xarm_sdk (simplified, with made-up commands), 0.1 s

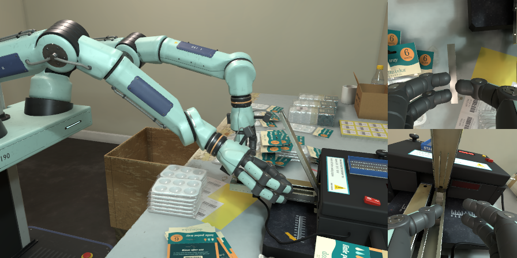R 959 -94 99, 89 -9 -44, -3 -99 14, 34, tips 0 -29 176, 15 28 178, -15 28 178. L 833 100 68, 11 0 -99, -1 -100 0, 5, tips 0 16 159, 15 -12 160, -15 -12 160. Camera 1000 -872 512, -31 89 -33, 95 32 0
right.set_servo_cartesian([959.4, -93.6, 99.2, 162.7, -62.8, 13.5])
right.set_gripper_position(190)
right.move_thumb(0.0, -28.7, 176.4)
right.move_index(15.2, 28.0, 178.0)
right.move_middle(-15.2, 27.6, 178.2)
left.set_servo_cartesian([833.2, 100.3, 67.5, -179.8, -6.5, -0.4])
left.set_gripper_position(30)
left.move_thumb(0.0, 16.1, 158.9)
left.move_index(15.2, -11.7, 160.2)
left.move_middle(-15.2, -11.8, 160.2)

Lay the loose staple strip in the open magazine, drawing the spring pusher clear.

right.set_servo_cartesian([931.1, -94.1, 92.8, 162.2, -62.0, 14.1])
right.set_gripper_position(198)
right.move_thumb(0.0, -30.7, 177.5)
right.move_index(15.2, 28.3, 178.1)
right.move_middle(-15.2, 27.1, 178.0)
left.set_servo_cartesian([833.4, 100.2, 67.3, -179.8, -6.5, -0.4])
left.set_gripper_position(0)
left.move_thumb(0.0, 13.0, 156.8)
left.move_index(15.2, -8.7, 158.5)
left.move_middle(-15.2, -9.2, 159.2)
